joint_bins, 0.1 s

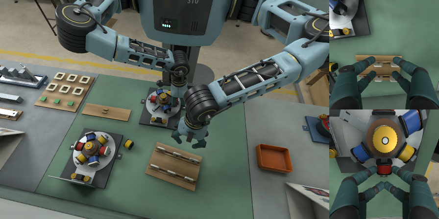R joints 97 8 -114 117 86 -60 -72, 283 44 51, -3 9 -100, -100 -1 3, 27, tips 19 -21 130, 19 22 131, -19 6 126, -19 -5 126. L joints 103 28 -113 95 101 -73 -36, 481 95 116, 0 0 -100, 15 99 0, 36, tips 18 26 131, 19 -26 131, -19 -26 131, -19 26 131. Torso joints 686. Base. Camera 704 50 647, -52 -9 -85, -18 98 0

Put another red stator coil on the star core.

128 128 128 128 128 128 128 29 128 128 128 128 128 128 128 128 128 128 128 128 128 128 128 128 128 128 128 83 128 128 128 128 128 128 128 128 128 128 128 128 128 128 128 128
